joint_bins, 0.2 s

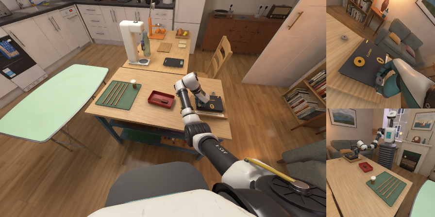R joints 43 1 58 -35 -110 105, 531 -345 839, 1 0 -100, -41 -91 0, 20, tips 13 28 124, 24 62 125, 6 63 125, -10 43 56, -22 42 51. Torso joints 331. Base. Head -9 50. Camera 90 -14 1424, 60 -10 -80, -15 -99 1

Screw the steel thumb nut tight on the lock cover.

128 128 128 128 127 130 63 127 122 129 128 132 128 128 132 128 128 128 128 128 128 128 128 128 128 128 128 128
